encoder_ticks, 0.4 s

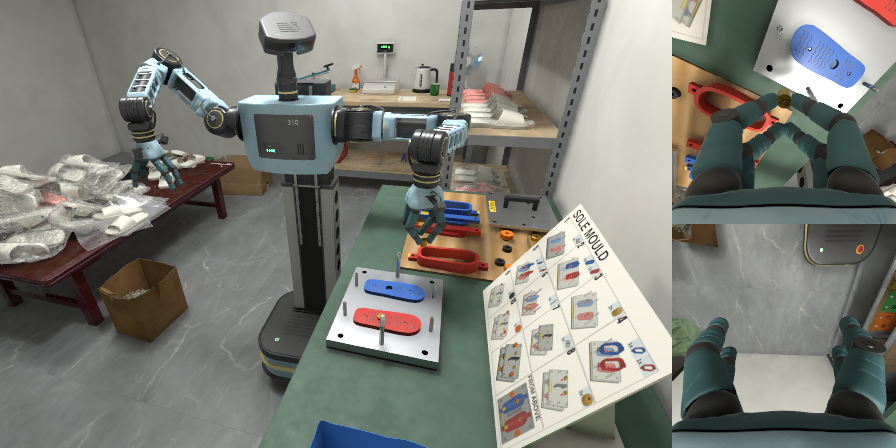R joints 25 132 -21 135 -56 71 112, 303 -360 197, 0 0 -100, 0 100 0, 112, tips 19 -66 131, 19 66 131, -19 66 131, -19 -66 131. L joints 104 88 -97 106 -88 97 -49, 405 445 154, -1 1 -100, 40 -92 -1, 10, tips 19 14 130, 19 -13 131, -19 -5 130, -19 6 130. Torso joints 683. Base. Camera 1185 431 603, -85 -22 -48, -23 97 -3
2328,3550,1806,3581,1413,2855,3321,112,19,-66,131,19,66,131,-19,66,131,-19,-66,131,3234,3047,943,3248,1048,3153,1494,10,19,14,130,19,-13,131,-19,-5,130,-19,6,130,683,0,0,2048

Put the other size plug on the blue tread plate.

2332,3551,1804,3583,1416,2856,3320,112,19,-66,131,19,66,131,-19,66,131,-19,-66,131,3152,2894,879,3205,1035,3001,1389,0,19,4,127,19,3,124,-19,7,123,-19,-8,123,683,0,0,2048
